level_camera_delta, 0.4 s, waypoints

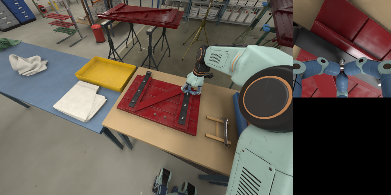R 263 512 412, -1 100 -1, -31 -1 -95, 8, tips 0 -12 132, 10 6 132, -10 6 132. Base. Camera 582, 0 81 58, 100 0 0

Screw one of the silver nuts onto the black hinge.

R498510500500500499492t500507496i491494492m510494493 B500500500
